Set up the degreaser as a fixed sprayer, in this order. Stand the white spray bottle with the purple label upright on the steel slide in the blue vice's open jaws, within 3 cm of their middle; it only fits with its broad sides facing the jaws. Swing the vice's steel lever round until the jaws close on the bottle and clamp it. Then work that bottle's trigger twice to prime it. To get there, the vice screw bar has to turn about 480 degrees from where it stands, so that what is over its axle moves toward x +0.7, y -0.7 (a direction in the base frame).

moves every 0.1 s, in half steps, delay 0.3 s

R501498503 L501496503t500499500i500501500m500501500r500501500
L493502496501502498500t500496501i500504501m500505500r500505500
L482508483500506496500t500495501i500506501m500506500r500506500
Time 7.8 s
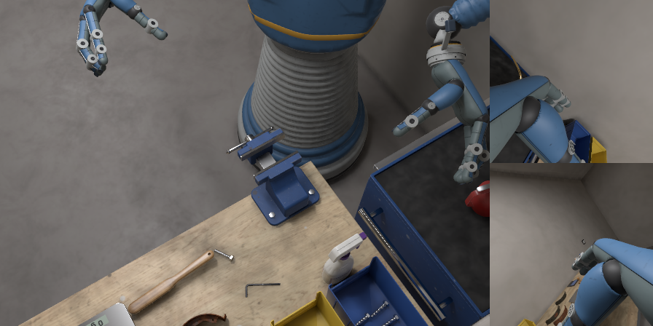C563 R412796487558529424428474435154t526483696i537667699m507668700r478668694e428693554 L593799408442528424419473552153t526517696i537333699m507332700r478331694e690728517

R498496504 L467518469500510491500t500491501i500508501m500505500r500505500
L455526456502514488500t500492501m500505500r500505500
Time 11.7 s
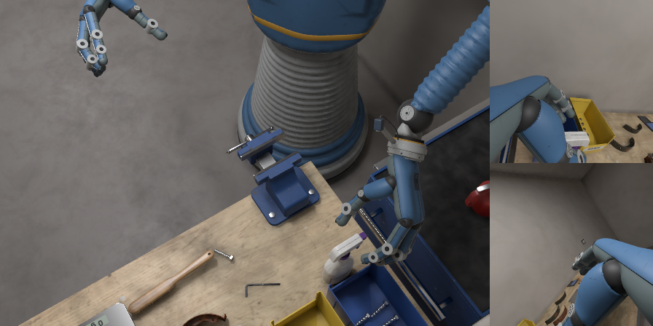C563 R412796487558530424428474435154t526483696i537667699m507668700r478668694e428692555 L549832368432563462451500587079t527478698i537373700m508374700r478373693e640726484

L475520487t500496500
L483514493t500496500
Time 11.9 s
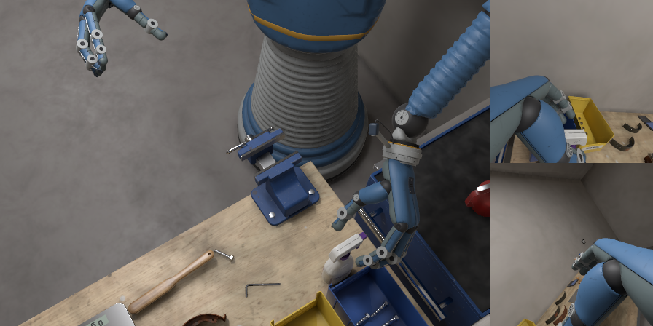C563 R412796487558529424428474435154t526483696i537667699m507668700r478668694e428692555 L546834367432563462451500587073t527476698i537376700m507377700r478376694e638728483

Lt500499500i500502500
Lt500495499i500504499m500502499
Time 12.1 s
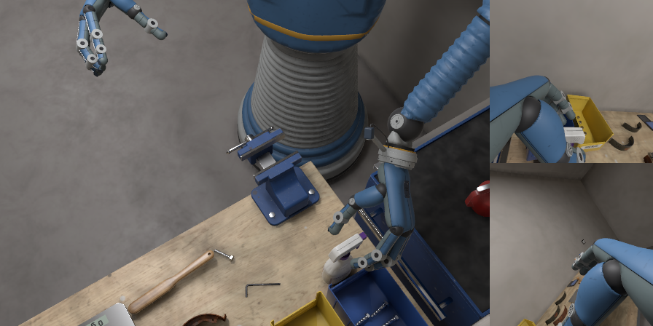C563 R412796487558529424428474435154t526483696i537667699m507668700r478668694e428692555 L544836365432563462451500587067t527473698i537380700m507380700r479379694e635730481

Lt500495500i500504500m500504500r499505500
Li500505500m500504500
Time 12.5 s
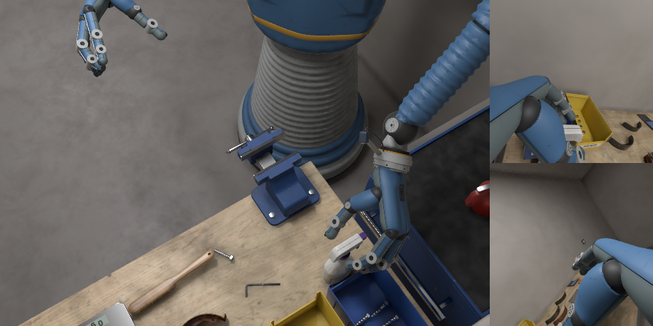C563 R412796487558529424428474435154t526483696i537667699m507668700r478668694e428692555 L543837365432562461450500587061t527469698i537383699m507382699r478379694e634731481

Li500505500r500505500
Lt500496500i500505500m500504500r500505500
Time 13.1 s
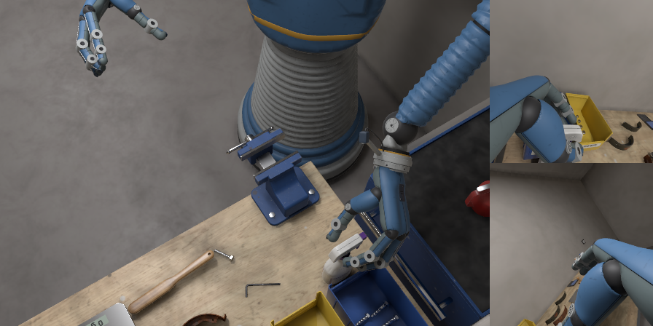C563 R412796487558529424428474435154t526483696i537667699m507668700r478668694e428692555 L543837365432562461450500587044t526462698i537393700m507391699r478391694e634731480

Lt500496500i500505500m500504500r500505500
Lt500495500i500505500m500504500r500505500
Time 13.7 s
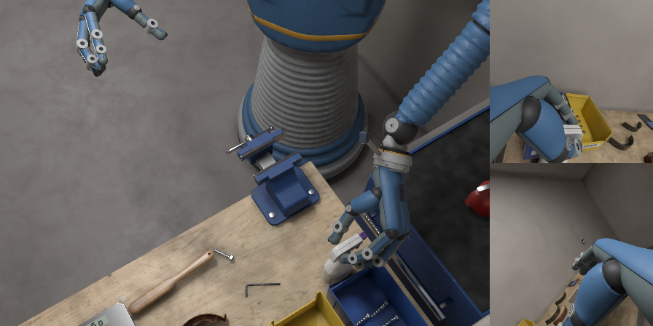C563 R412796487558529424428474435154t526483696i537667699m507668700r478668694e428692555 L543837365432562461450500587027t527454698i537402700m507399699r478401694e634731480

Lt500495500m500504500r500505500
Lt500496499i500504499m500501500r500502500
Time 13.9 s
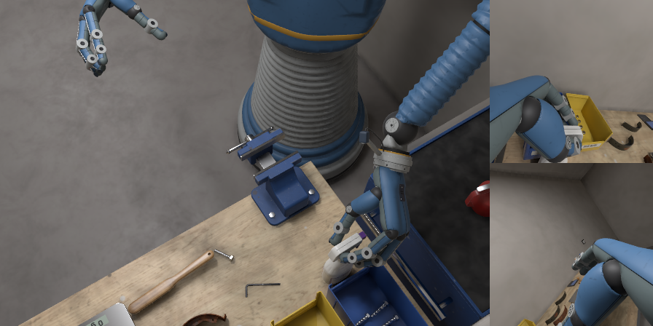C563 R412796487558529424428474435154t526483696i537667699m507668700r478668694e428692555 L543837365432562461450500587024t527452698i537403700m507401699r478403694e634731481

Lt501487496i500509497m500503498
Lt502479493i500514496m500505497r500499500
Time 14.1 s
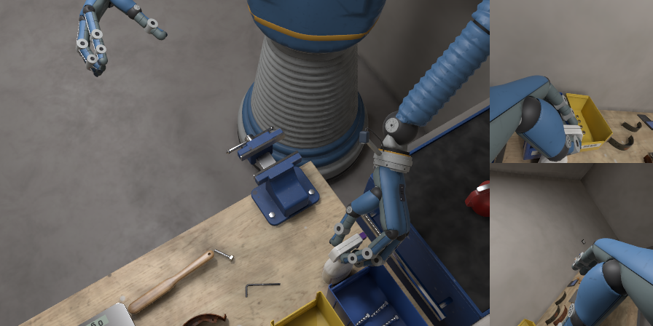C563 R412796487558529424428474435154t526483696i537667699m507668700r478668694e428692555 L543837365432562461450500587021t527449698i537401700m507402700r478407694e634731481

Lt502477492i500514495m500506497
Li499515496m500507498r500501500
Lt502478493i499515495m500508497r500501500
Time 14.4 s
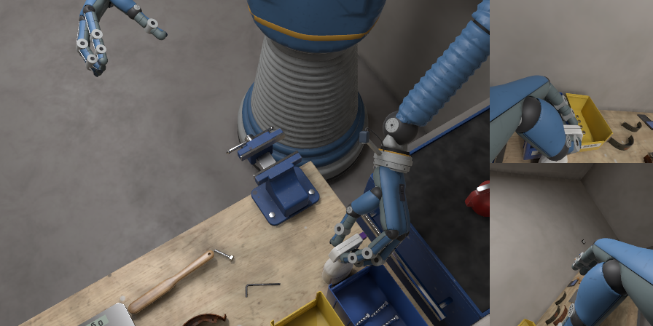C563 R412796487558529424428474435154t526483696i537667699m507668700r478668694e428692555 L543837365432562461450500587019t527448698i537403700m507402699r478408694e634731480

hold
hold
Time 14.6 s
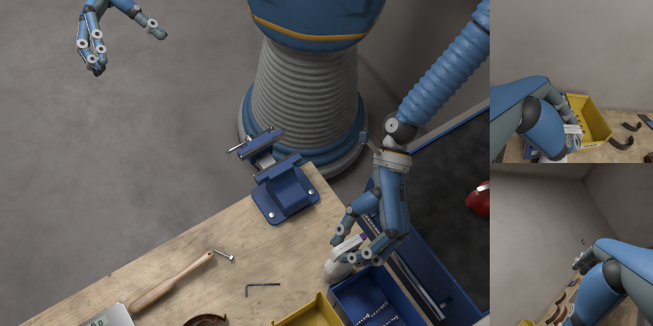C563 R412796487558529424428474435154t526483696i537667699m507668700r478668694e428692555 L543838365432562461450500587018t527447697i537403700m507402699r478407694e634731480

L504482502
L504464502
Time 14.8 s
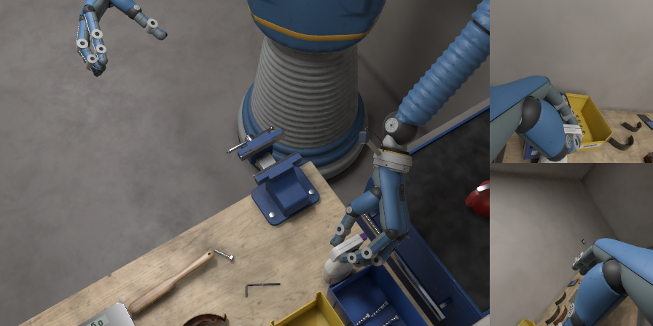C563 R412796487558529424428474435154t526483696i537667699m507668700r478668694e428692555 L543837365432562461450500587018t526447697i537403700m507402699r478408694e634731480

L501432503
L500402504
L496376512
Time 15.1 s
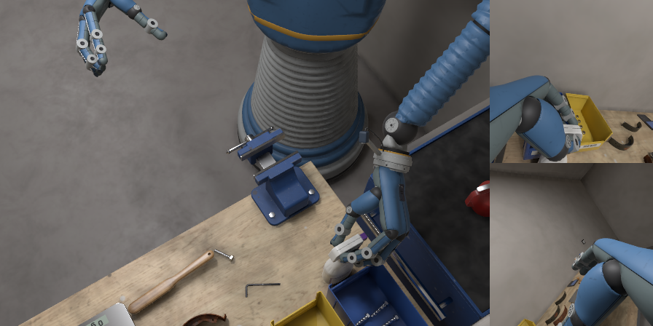C563 R412796487558529424428474435154t526483696i537667699m507668700r478668694e428692555 L543837365432563461450500587018t526447697i537403700m507402699r478408694e634730481

L493364521e463404548
L481364540e457400556
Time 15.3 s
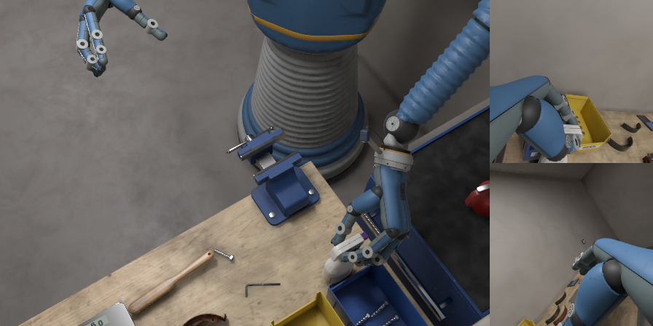C563 R412796486558529424428474435154t526483696i537667699m507668700r478668694e428692555 L543834364432562461450500587018t526447697i536403700m507402699r478408694e634728482

L469374558t504478493r500503499e450402560
L456394579501498498500e450410560
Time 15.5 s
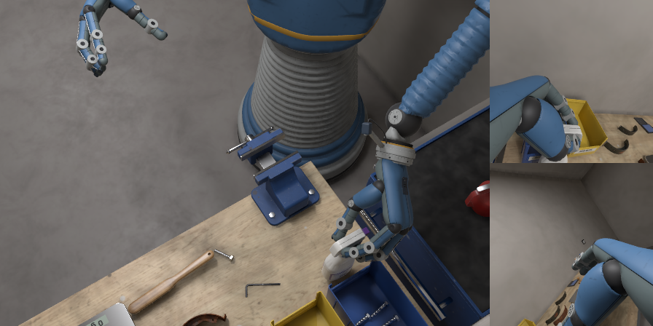C563 R412796487558529424428474435154t526483696i537667699m507668700r478668694e428692555 L543823365432562461450500587018t526447697i536403700m507402699r478408694e633718487

L446418598e450422555
L438446612r501500500e452438547
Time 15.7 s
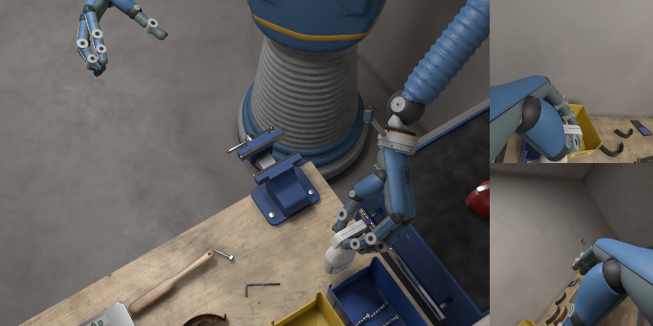C563 R412796487558529424428474435154t526483696i537667699m507668700r478668694e428692555 L542815367432562461450500587018t526447697i536403700m507402699r478408694e632714490

L432468620
L431486622
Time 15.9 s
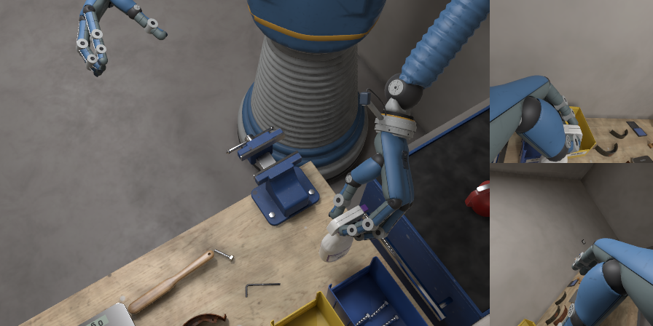C563 R412796487558529424428474435154t526483696i537667699m507668700r478668694e428692555 L539806372432562461450500587018t526447697i536403700m507402699r478410693e629705495

L430496624
L431500626r500502499
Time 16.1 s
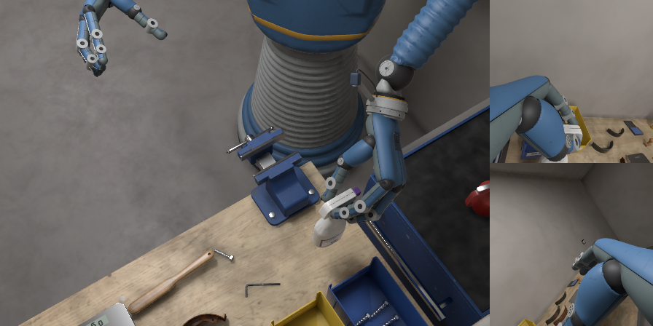C563 R412796487558529424429474435154t526483696i537667699m507668700r478668694e428692555 L533800383433562460449500586018t526447697i536403700m507402699r478410693e625697502

L431502626
L431502626
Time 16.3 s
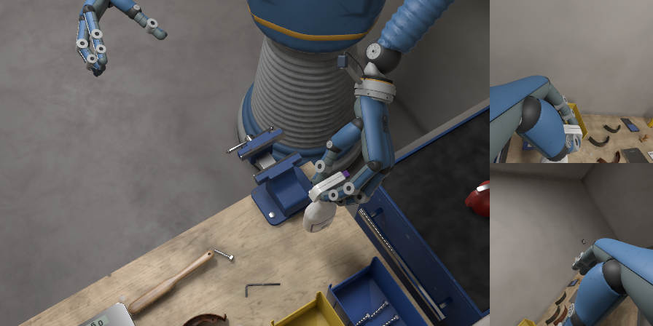C563 R412796487558529424428474435154t526483696i537667699m507668700r478668694e428692555 L527799392433562459448501586018t526447697i536403700m507402699r479409693e622694505

R503496504 L431504626
L429504625
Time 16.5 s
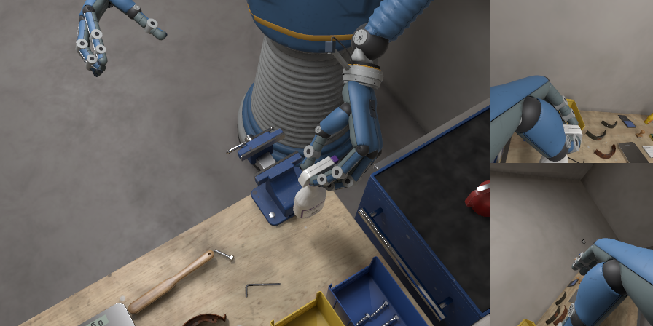C563 R412796487558529424429474435154t526483696i537667699m507668700r478668694e428692555 L521799402433562459448501586018t526447697i536403700m507403699r478410693e618691507

L432502624502502501500
L436502616
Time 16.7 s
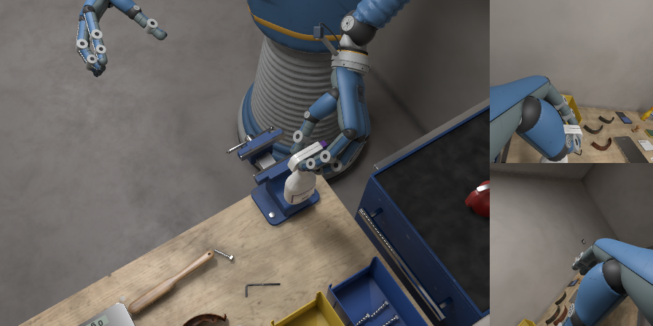C563 R412796487558529424429474435154t526483696i537667699m507668700r478668694e428692555 L516800412433562459448501586018t526447697i536403700m507403699r478410693e613689510

L443502603
L457500581
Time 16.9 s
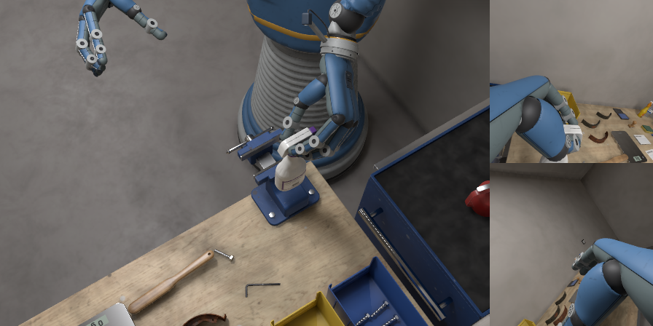C563 R411796487558529424428474435154t526483696i537667699m507668700r478668694e428692555 L511800420433562459448501586018t526447697i536403700m507403699r478410693e611688511

L469500558
L484498534r499500500
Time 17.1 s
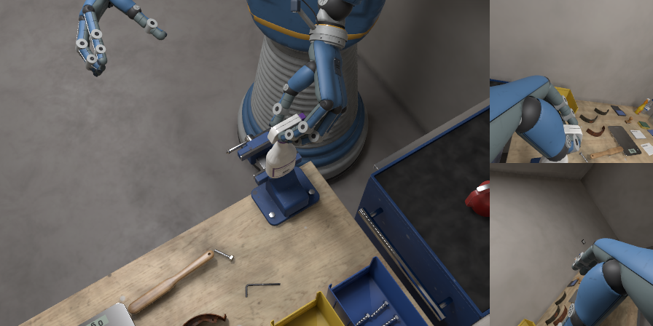C563 R411796487558529424428474435154t526483696i537667699m507668700r478668694e428692555 L505800431433562459448501585018t526447697i536403700m507403699r478410693e602685516

hold
hold
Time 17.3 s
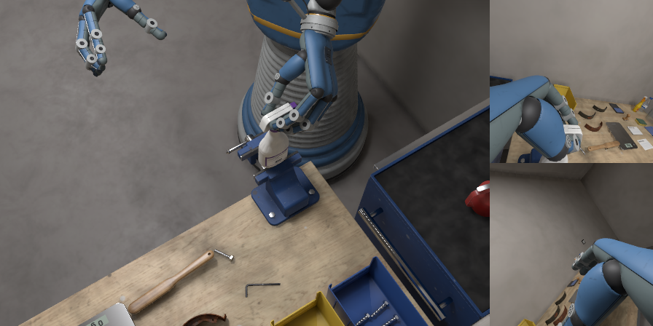C563 R411796487558529424428474435154t526483696i537667699m507668700r478668694e428692555 L501801438433562459448501585018t527447697i536403700m507403699r478410693e599684517

L503496504
hold
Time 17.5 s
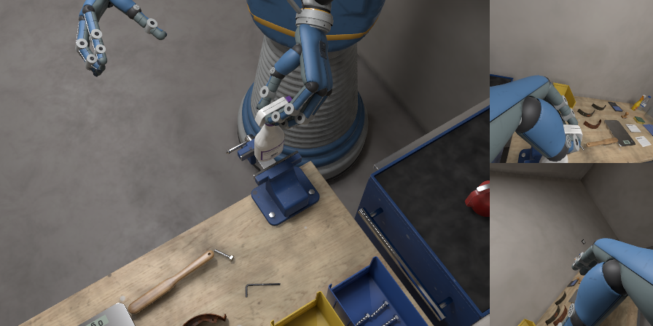C563 R411796487558529424428474435154t526483696i537667699m507668700r478668694e428692554 L499801440433562459448501586018t526447697i536403700m507403699r478410693e598684518

hold
hold
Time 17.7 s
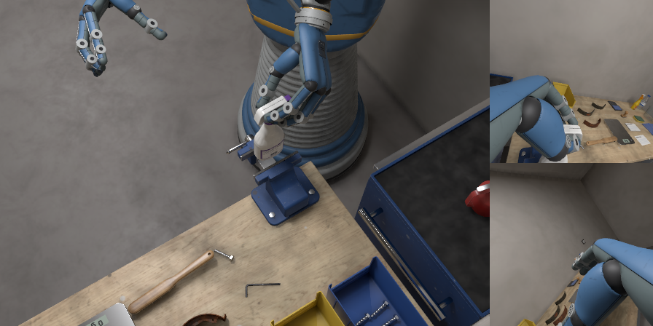C563 R412796487558529424428474435154t526483696i537667699m507668700r478668694e428692555 L499801440433562460449500586018t526447697i536403700m507403699r477410693e598684518

L504506502501498498500
L502520501500494496500
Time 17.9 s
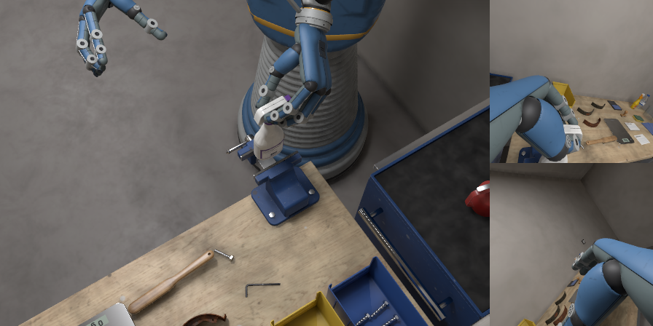C563 R412796487558529424428474435154t526483696i537667699m507668700r478668694e428692555 L499801441433562460449500586018t526447697i536403700m507403699r477410693e598684518

L502538501
L501550503
L503558504
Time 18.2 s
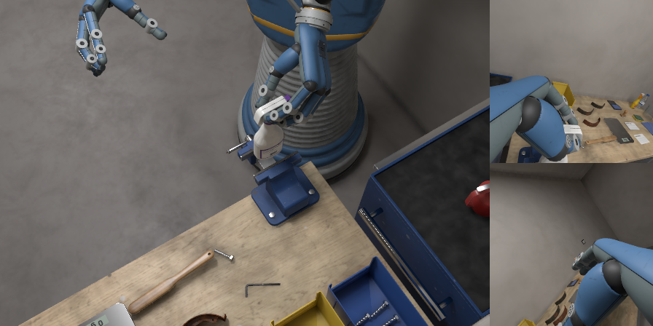C563 R411796487558529424428474435154t526483696i537667699m507668700r478668694e428692555 L499802441433563460449500586018t526447697i536403700m507403699r477410693e597684517

L504560505
L505558503
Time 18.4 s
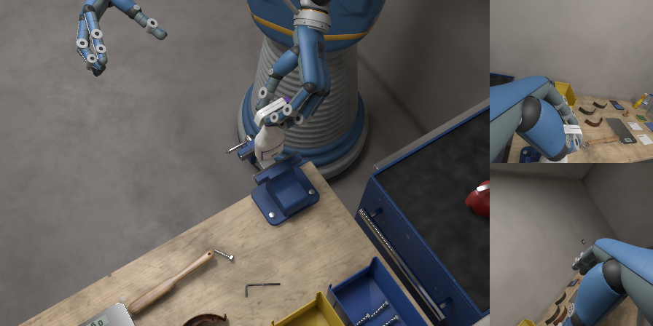C563 R412796487558529424428474435154t526483696i537667699m507668700r478668694e428692555 L499804440435564459447501585018t526447697i536403700m507403699r477410693e595685517

L505552503
L505540503
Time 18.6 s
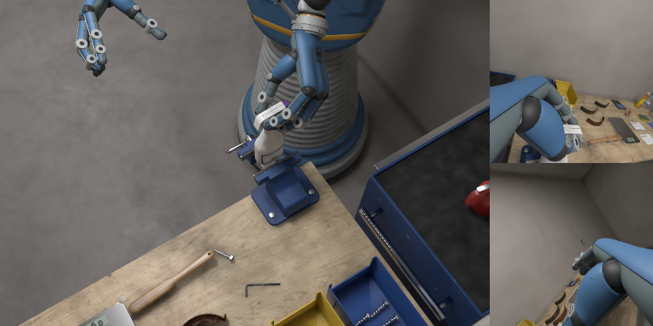C563 R411796487558529424428474435154t526483696i537667699m507668700r478668694e428692555 L499810440435564458447501585018t526447697i536403700m507403699r477410693e590689513

L503528504
L503518504
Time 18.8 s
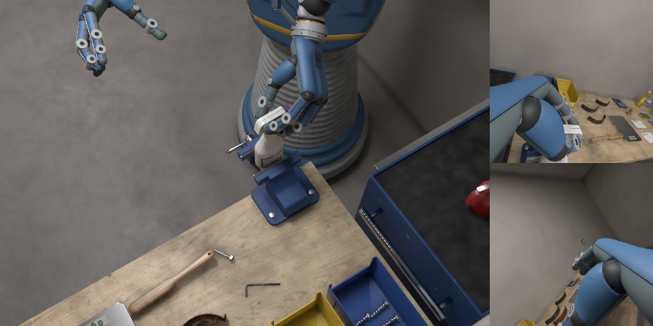C563 R412796487558529424428474435154t526483696i537667699m507668700r478668694e428692555 L499816440435564458447501585018t526447697i536403700m507403699r477410693e588692509

L504514502
hold
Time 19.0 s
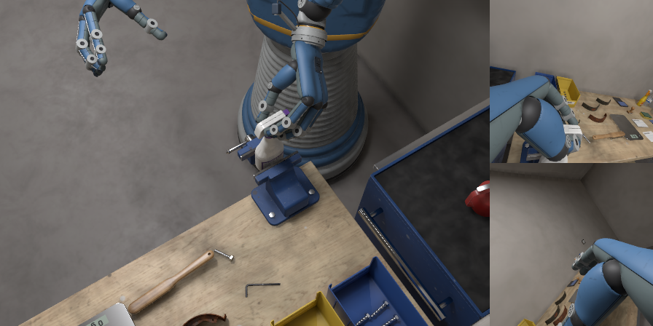C563 R411796487558529424428474435154t526483696i537667699m507668700r478668694e428692555 L499819440435563458447501585018t526447697i536403700m507403699r477410693e587694508

L505502503
hold
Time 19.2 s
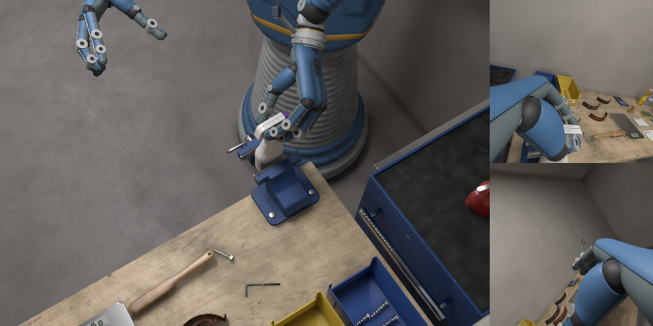C563 R411796487558529424428474435154t526483696i537667699m507668700r478668694e428692555 L499821440435563458447501585018t526447697i536403700m507403699r477410693e586695507

hold
hold
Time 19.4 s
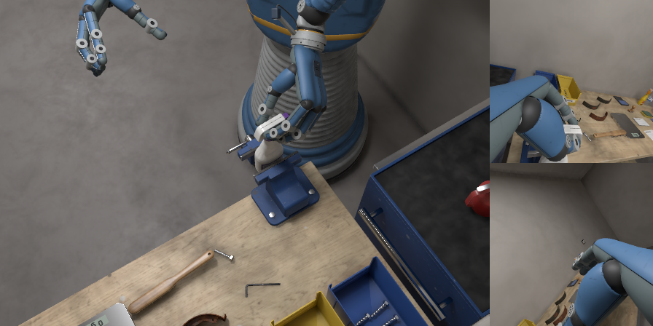C563 R411796487558529424428474435154t526483696i537667699m507668700r478668694e428692555 L499822440435563458447501585018t526447697i536403700m507403699r477410693e586696506

Rt501500500i500501500
Rt528514504i501511496m500505500r500501500
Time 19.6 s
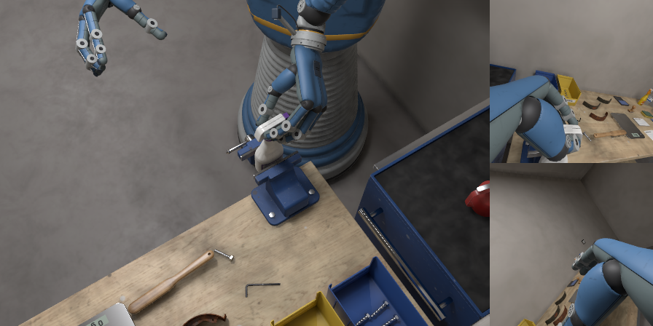C563 R411796487558529424428474435154t526483696i537667699m507668700r478668694e428692555 L499822441435563458447501585018t526447697i537403700m507403699r477410693e586696506

Rt576561495i504532484m500526495r499513496 Lm501509496r501501500
Rt592607467i508551467m500548485r496534485
Rt555634436i508547464m501560470r494541479
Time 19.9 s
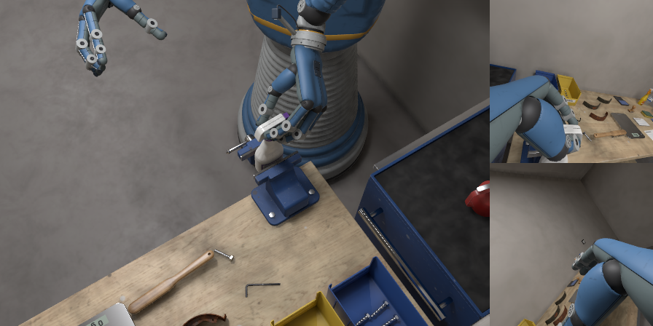C563 R411796487558529424428474435154t528483697i537667698m507668700r478668694e428692555 L499822441435564458447501585018t527447697i537403700m507403699r477410693e586696506

Rt489620430i505526476m501540476r494536476
Rt464572456i502511488m501519485r496527478
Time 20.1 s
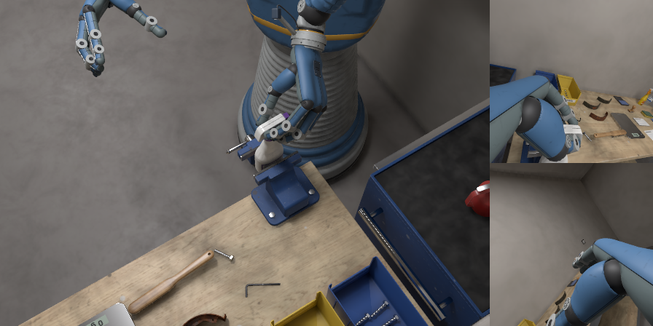C563 R411796487558529424428474435141t587521697i540689689m507687697r477678691e428692555 L499822441435564458447501585018t527447697i537403700m507403699r478410693e586696506

Rt478524486i501506493m500510490r498511491
Rt493501503i502503497m500493506r500499501
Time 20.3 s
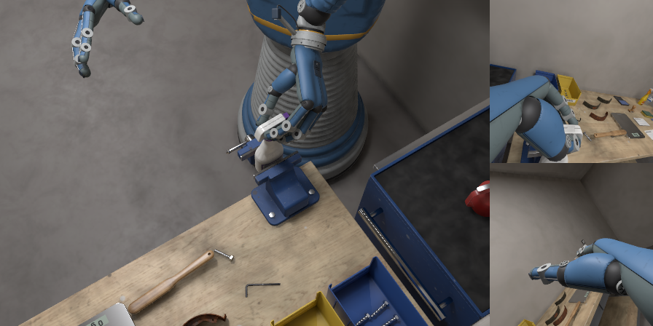C563 R411796487558529424428474435084t630615648i545719666m507730676r473709675e428692555 L499822441435564458447501585018t527447697i537403700m507403699r478410693e586696506

Rt494487517i503487511m500427535r502454528
Rt481478524i504466525m501347509r507373518
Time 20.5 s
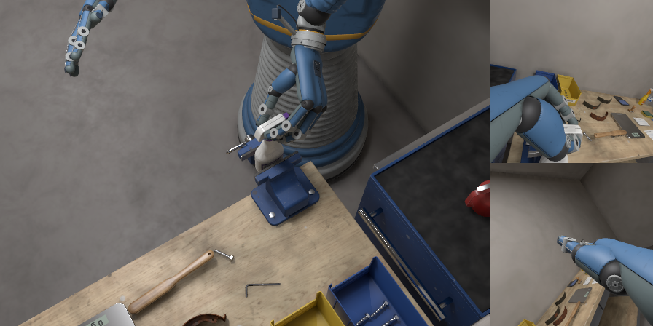C563 R411796487558529424428474435046t605657623i546721664m508738670r471723664e428692555 L499822441435564458447501585018t527447697i537403700m507403699r478410693e586696506

Rt467471522i504470521m502347430r511347451
Rt468477515i501471516m501414404r509398410
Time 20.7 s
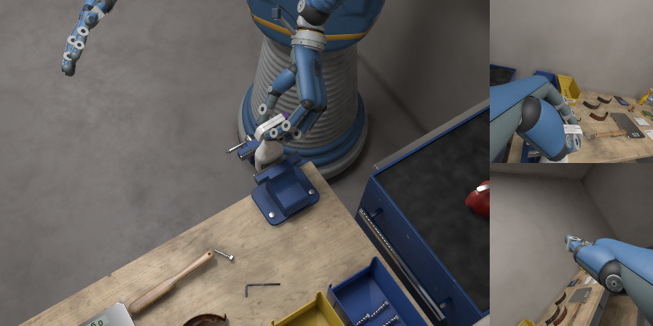C563 R411796487558529424428474435046t599660623i546723662m508740668r470724662e428692555 L499822441435564458447501585018t527447697i537403700m507403699r478410693e586696506

Rt482485507i500485508r504471425
Rt493496498i499489505
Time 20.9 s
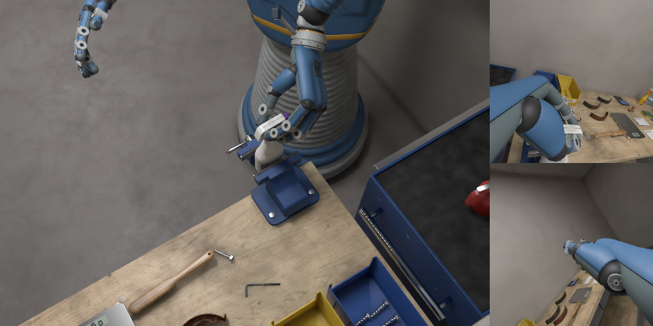C563 R411796487559530425429474435004t589648639i549706677m508650701r473661692e428692555 L499822441435564458447501585018t527447697i537403700m507403699r478410693e586696506

Rt498498499m500501495r500501490
L504494502
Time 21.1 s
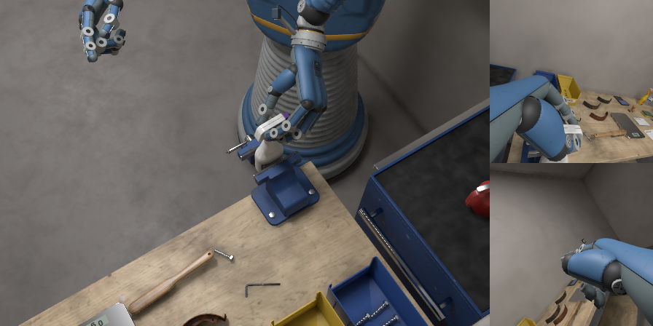C563 R411796487559530425429475435000t564630651i551686688m509564622r482560627e429692555 L499822441435564458447501585018t527447697i537403700m507403699r478410693e586696506

Rt500498500
Rt499499499
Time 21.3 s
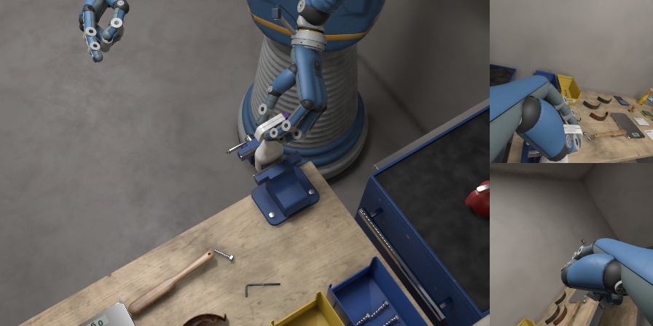C563 R411796487558530424429474435000t557625651i550677693m509564605r482560598e428692555 L499822441435564458447501585018t527447697i537403700m507403699r478410693e586696506

hold
Rt499500500
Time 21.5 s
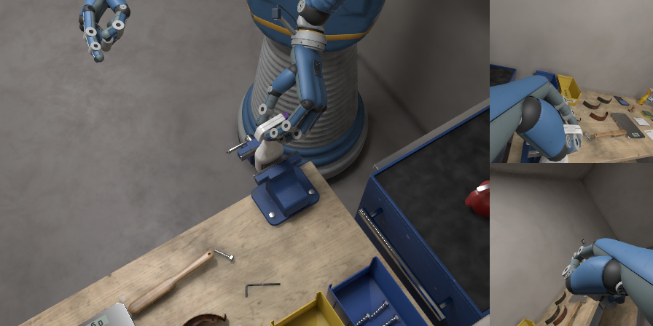C563 R411796487558529424428474435000t557625652i550676693m509565604r482560595e428692555 L499822441435564458447501585018t527447697i537403700m507403699r478410693e586696506

hold
hold
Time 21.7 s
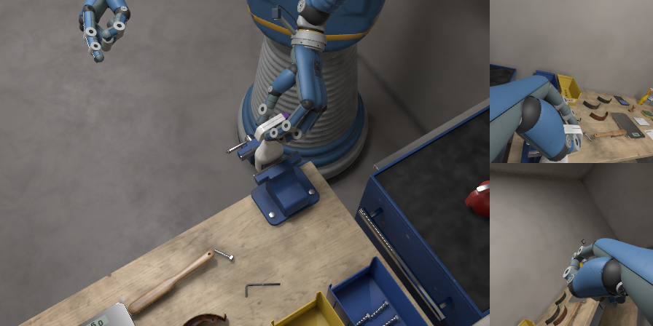C563 R411796487558529424428474435000t556624651i550676693m509565603r482560595e428692555 L499822441435564458447501585018t527447697i537403700m507403699r478410693e586695507

hold
R505498503 Lt503480494i500514496m500508497
R515510501499498502500 L504496502t502490497i500507498m500504498
R530526503500496504500 Lt500501500i499500500m501500500r500499500
R554552501499494506500 Lt500501500i500498500m500498500r500498500
R573574503500492509500 Li500499500m500499500r500499500
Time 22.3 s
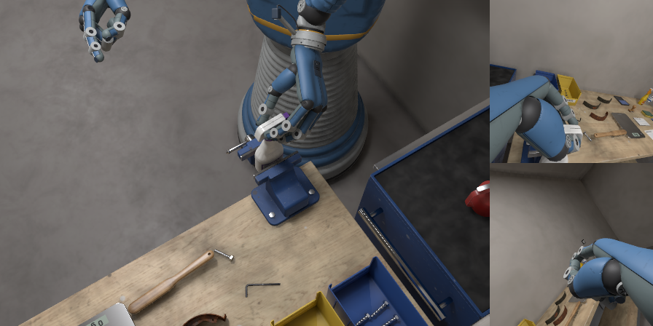C563 R412796487558529424429474435000t556624651i550676693m509565603r482560595e428692554 L499822441435564458447501585018t527448697i537403700m507403699r478410693e586695507

R590592505500490509500e444572457 Lt501500500i500499500m500499500r500498500
R598598507500488509500e435580461
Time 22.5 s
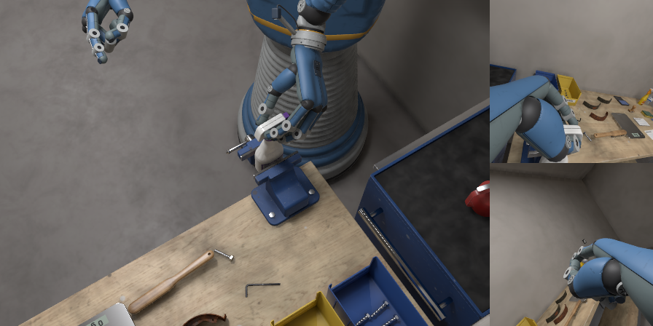C563 R414798487559530425430473434000t556624651i550676693m509565603r482560595e428693553 L499822441435564458447501585021t526449698i536402700m508402699r478410693e586696506

R601600511500488509500e415584477 Lt500510500i500489500m500491500r500484500
R602600513501486512500e423594470 L503496504t500506500i500496500m500496500r500489500
